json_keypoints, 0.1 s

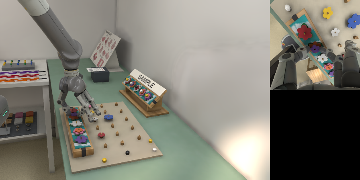R 395 245 72, 3 -1 -100, 94 -35 4, 29, tips 0 -28 176, 30 104 173, 0 24 177, -30 94 177. Base. Camera 512 -727 585, 14 92 -38, 99 -13 7
{"arm": {"points": [391.3, 246.7, 192.3, 372.4, 253.6, 71.5, 418.2, 236.5, 73.3], "thumb": [0.0, -28.1, 175.7], "index": [30.3, 104.0, 172.8], "middle": [0.0, 24.1, 177.2], "ring": [-30.3, 94.2, 176.7]}, "base": [0.0, 0.0, 0.000]}

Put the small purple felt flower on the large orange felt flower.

{"arm": {"points": [391.5, 246.4, 191.4, 369.0, 254.6, 70.5, 421.5, 235.0, 72.5], "thumb": [0.0, -31.1, 175.7], "index": [30.3, 106.0, 171.8], "middle": [0.0, 29.1, 178.2], "ring": [-30.3, 98.2, 174.7]}}
